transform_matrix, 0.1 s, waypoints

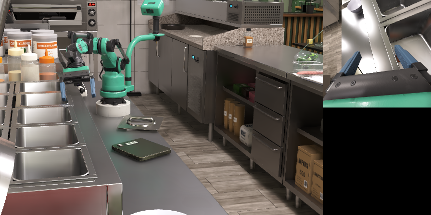R 267 -541 213, 54 -56 -63, -78 -61 -12, 76. Camera 1212 -1670 543, -49 84 -24, 86 51 2
matrix: 0.321 -0.781 0.536 0.267 -0.558 -0.613 -0.560 -0.541 0.766 -0.120 -0.632 0.213; gripper: 0.076

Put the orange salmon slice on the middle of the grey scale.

matrix: 0.333 -0.767 0.548 0.270 -0.554 -0.630 -0.545 -0.538 0.763 -0.122 -0.635 0.202
